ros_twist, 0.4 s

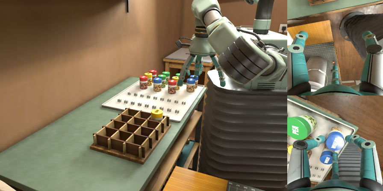R 207 -552 101, 0 0 -100, -88 48 0, 61, tips 0 -38 146, 33 19 147, -33 19 146. L 303 255 328, 0 0 -100, 0 -100 0, 142, tips 0 82 147, 71 -41 147, -71 -41 147. Base. Camera 444 1089 594, 7 -93 -37, -100 -7 0

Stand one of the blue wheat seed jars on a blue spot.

right_twist: {linear: {x: 0.000, y: 0.001, z: -0.033}, angular: {x: 0.00, y: 0.00, z: 0.00}}
right_gripper: {position: 0.047}
right_thumb: {thumb_x: 0.000, thumb_y: 0.015, thumb_z: -0.001}
right_index: {index_x: -0.010, index_y: -0.005, index_z: -0.002}
right_middle: {middle_x: 0.017, middle_y: -0.009, middle_z: -0.002}
left_twist: {linear: {x: 0.000, y: 0.000, z: 0.000}, angular: {x: 0.00, y: 0.00, z: 0.00}}
left_gripper: {position: 0.142}
left_thumb: {thumb_x: 0.000, thumb_y: 0.000, thumb_z: 0.000}
left_index: {index_x: 0.000, index_y: 0.000, index_z: 0.000}
left_middle: {middle_x: 0.000, middle_y: 0.000, middle_z: 0.000}
cmd_vel: {linear: {x: 0.000, y: 0.000}, angular: {z: 0.000}}
